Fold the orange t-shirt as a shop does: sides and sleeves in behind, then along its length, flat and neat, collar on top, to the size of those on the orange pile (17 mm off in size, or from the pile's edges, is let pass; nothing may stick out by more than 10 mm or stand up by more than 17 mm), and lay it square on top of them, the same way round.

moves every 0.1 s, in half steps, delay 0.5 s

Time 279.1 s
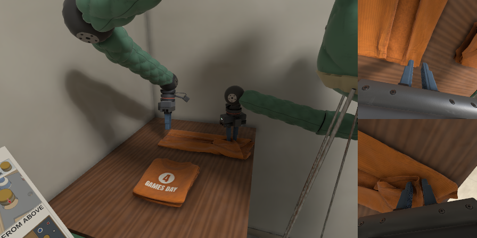C522 R561625472500600500596500530022e671587412 L486609476495597475482474405019e452492386

R489478502500480500500
R486478505500476500500
R486478505500474500500
R488478503500474500500
R487476502500476500503
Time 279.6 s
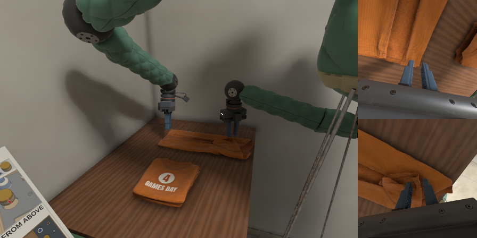C522 R561618473500600500595500530025e671587413 L486609476495597475482474405019e452492386

R487476502500476500500
R488478503500476500500
R491486501500484500500
hold
hold
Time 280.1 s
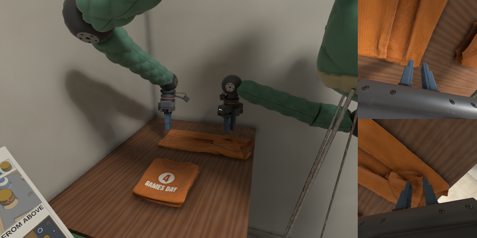C522 R558613474500600500586500550025e670585422 L486609476495597474482474405019e452492386

R501496497
hold
hold
hold
R489498502501496502500 L498498497500494500500
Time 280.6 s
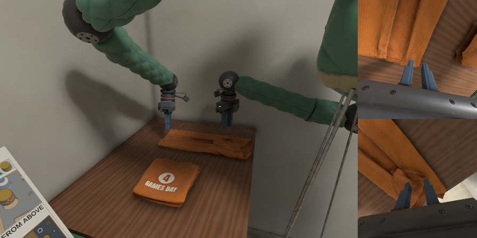C522 R555609475500600500577500564028e669583429 L486609476495597474482474405019e452492386

R478500507503490505500 L497500495503488501500
R471500510503486505500 L497502495504486502500
R468500507503486505500 L497500495504486502500
R467498508505486507500 L497498495503484501500
R465498512506484508500 L495500493503482501503
R465500512505482507500 L495500493504482502500
R462500512505482507500 L495500493504480502500
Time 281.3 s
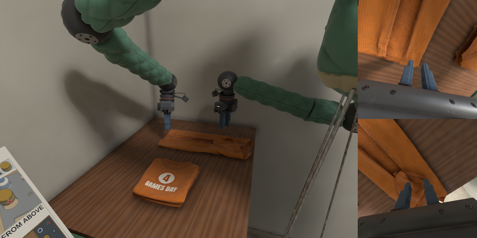C522 R553609476498600501575500566028e668582430 L486609476496597475487475404019e451492385

R460498513506482508500 L495502493504480502500e502508499
R460500513506482508503 L495502493504480502500
R459500514506480508500 L495500493504478502500
R457500515506480508500 L494500495504478502500
R456500513506480508500 L494502495504478502500
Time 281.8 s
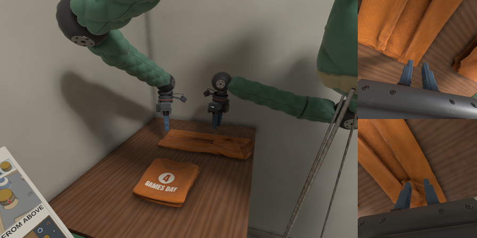C522 R543610480492600504563502578028e664581435 L485610475498597478504478403022e450493383

R454500514506480508500 L494502492504476502503
R457500515506480508500 L494502492505476504500
R459500514506478505500 L494502495505476504500
R465500512504478502500 L495502496504476502500e503510498
R469500514501476497500 L495502493504476502500
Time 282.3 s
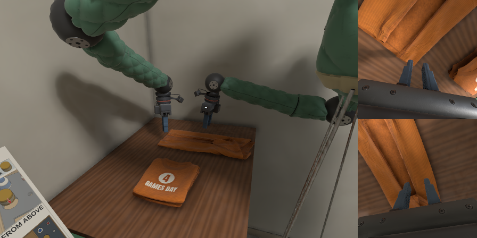C522 R531611485484598507548502588031e659579441 L483611474501598481524481405022e448494380

R473500514499476496500 L494500495506476501500
R473500514501478494500 L494502495506476501500
R474502511501478494500 L494502495505476504503
R474500511499476496500 L494502492505476504500
R475498513499476496500 L494502492504476502500e502508499
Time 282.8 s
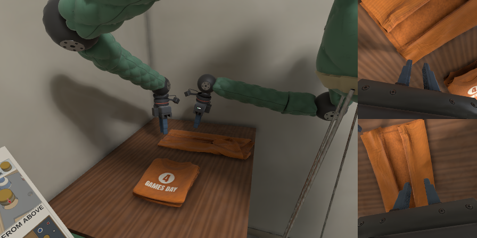C522 R520612489478597507529500596031e653577448 L481612473502599485546486412025e446495376

R475500513501478494500 L494502495504478502500
R475500513501478494500 L495500496504478502500
R476500511501478497500 L495500493504478502500
R475500510501480497500 L495500493504478502500
R476498511499480496500 L495502493504478502500
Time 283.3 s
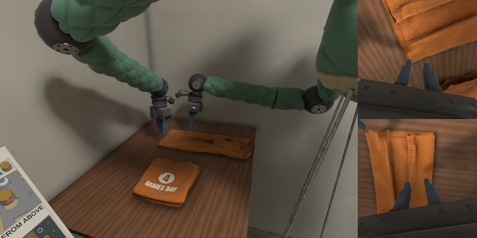C522 R512613493482598502506499600031e644572456 L479614472503599490565491425028e444497372

R478500510499480496500 L495502493504480502500
R479500512502480496500 L497502495504480502503
R482500510502482496500 L495500496504482502500
R481498511499482496500 L495498496504482502500
R482500510499484496500 L498498497504484502500e505506504
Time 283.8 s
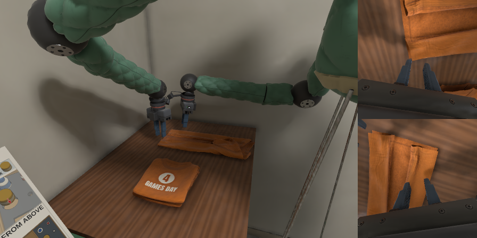C522 R505614497486599500486499599031e636567462 L478615471502600494580495440028e442497369

R483498507501486497500 L498500497504484502500
R485498506501486497500 L498500497503486501500
R487498506501488497500 L499500496501488502500
R493496505500492500500 L499498496501492502500
L501496497
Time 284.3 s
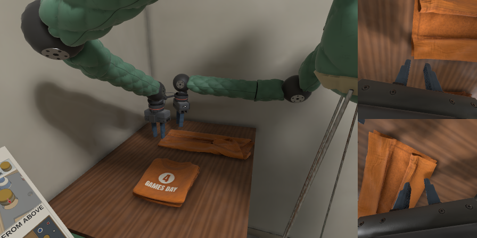C522 R500615500491600498470499595031e628563467 L476616470501600498589498454031e441499365

hold
R502498499
L502498499
hold
R503498501 L503498501
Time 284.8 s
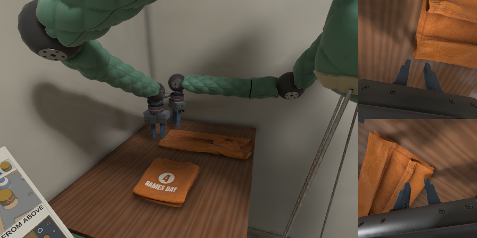C522 R496615502493600497459500591031e622559469 L475617469500600500594500465031e441499364

L503498501
hold
hold
hold
R502496499e474514476
Re465530449
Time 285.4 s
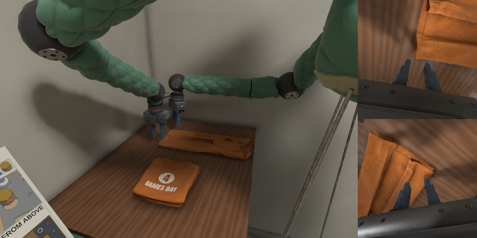C522 R496615502493600497459500591031e622559469 L475617469500600500593500464031e441499364

Re459534436
Re457530437
R502498496502500499500e455526438
Re453524438
Re450518437
R502498499e448514439
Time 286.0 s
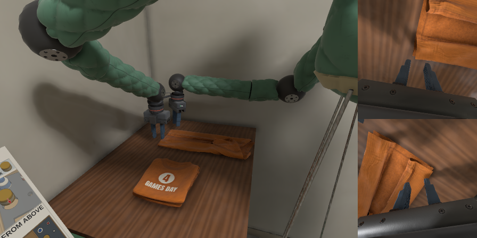C522 R496615502493600497459500591031e621563464 L475617470500600500593500464031e441499364

Re455506456
R502498499
hold
hold
R499500503499490498500 L504500502499500498500
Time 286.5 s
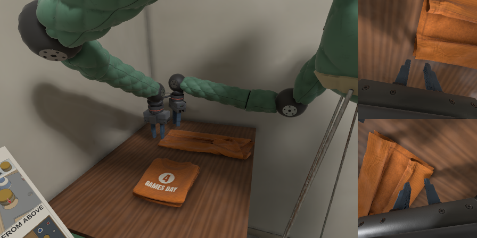C522 R496615502493600497459500591031e612572446 L475617469500600500593500464031e441499364

R496502505499478496500 L502502503498500497500
R495502506498474494500 L502502503499500496500
R493504505498474494500 L503502505499500496500
R492504503499474496500 L502502503497500495500
R495502503498474497500 L504502502497500495500
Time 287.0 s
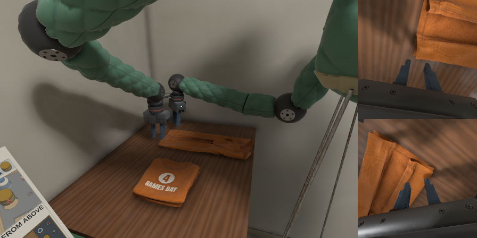C522 R496615502494600497459500591031e609574440 L475617469500600500593500464031e441499364

R496502505497474495500 L505502504499500496500
R496504505498474494500 L503500505499500496500
R493502505499474496500 L503500505498500497500
R493504505498474494500 L503502505498500497500
R495502506497474495500 L503502505499500496500
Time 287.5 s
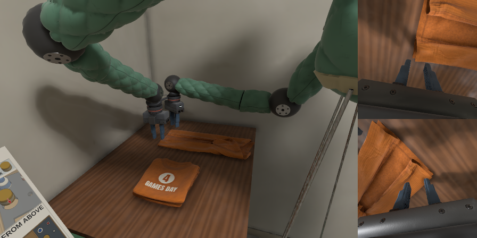C522 R493617503500600495439504579031e606570446 L475618471505600498593495465031e442501365

R493502505498474497500 L502502503499500496500
R495504503499476496500 L504502502498500497500
R493502505498474494500 L504502502497500495500
R495504503498474494500 L502502503498500494500
R495502503499476496500 L502502503
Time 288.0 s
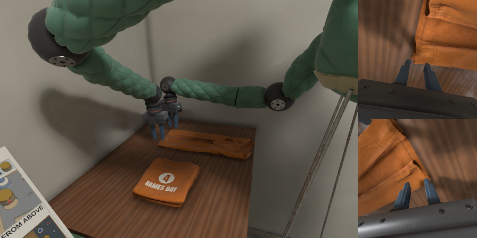C522 R491619505507600494422509562031e602565452 L476619472509600496593491465031e443503366

R498506501499486498500 L502504503499500498500
R501508502 L503508501
R502510499 L503510501e516512520
R502508499 L503508501
L503504501
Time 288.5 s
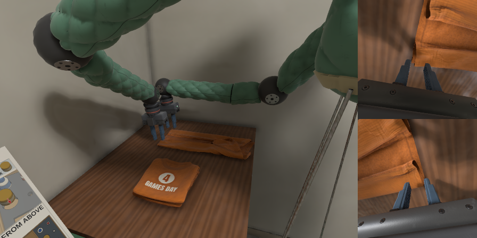C522 R489621506513599494410515541031e598560456 L476621473514599495593485465031e445505367

R503500501 L503500498
hold
hold
hold
hold
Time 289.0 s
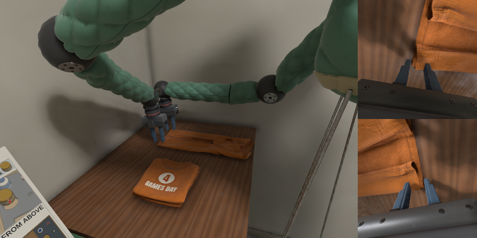C522 R488624506515599495408516535031e596559457 L476624474515599494592484465031e446506368

R504496499
R506496501 L504494499
hold
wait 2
R501500497 L502502499
R502502496 L502506499
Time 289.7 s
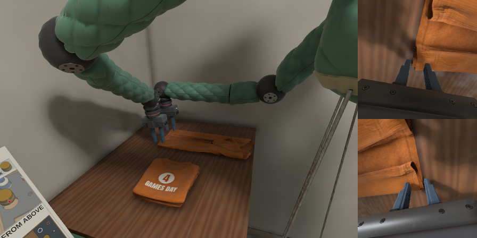C522 R488624507515599495408516535031e596559457 L476624474515599494592484465031e446506368

R502504496 L503506498
R501506497500500500503 L503504498501500502503
R501506497 L502506499
R502504496 L502506499
L502504499
hold
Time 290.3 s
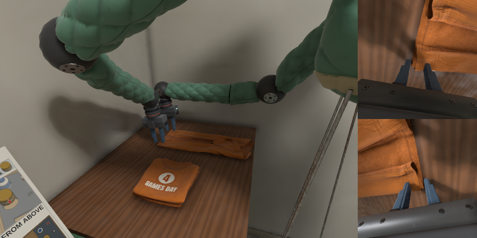C522 R488625506515599495408516535031e596559457 L476625474515599494592484465031e446507368

hold
hold
hold
R503498501
hold
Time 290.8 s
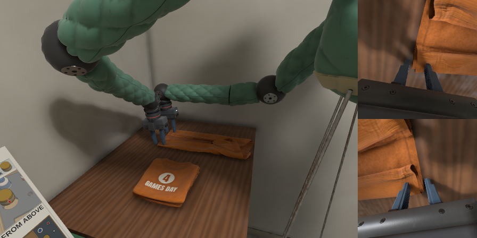C522 R488627506515599494408516535034e596559456 L476627474514599495592485465034e447508368

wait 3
R503500498 L503500498
R503502498 L504502499
R504502499 L504502499
R503502501 L504502499
R504504499 L503502498
R504504499
hold
hold
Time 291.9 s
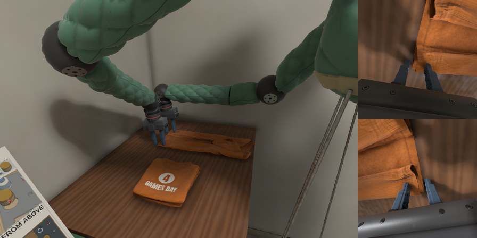C522 R488627506515599495408516535034e596560456 L476628473514599495592485465034e447508368

L503504498
R503504501499498498496 L502504499499498498495
R500504500
R500504500500500500492 L499502498500500500492
R498502501 L497502499
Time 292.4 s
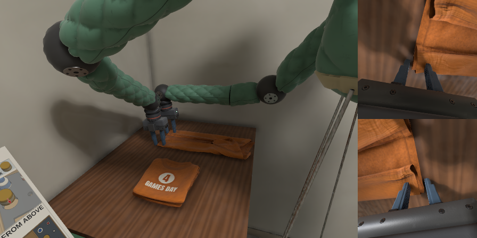C522 R488628506514599495408515535033e596559456 L476628473514599495593485465034e447509369

R500502500500500500496 L498502501500500500496
R498502501 L497502502
R498502501500500500497 L498502501500500500496
R497502502 L497502502
R497502499500500500495 L497500502500500500496
R497502499 L497502502
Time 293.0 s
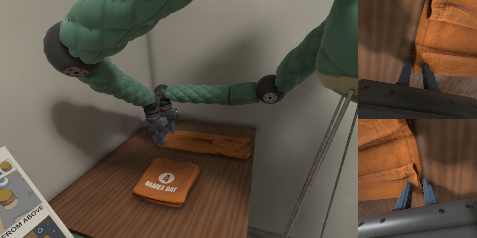C522 R488628506514599495407515534024e595559456 L476628474514599495593485465024e447509369

R499502498500500500496 L497502499500500500496
R499502498 L497502499
R499502498499500503497 L497502499501500502497
R497504499 L497502499
R498504501 L497502499
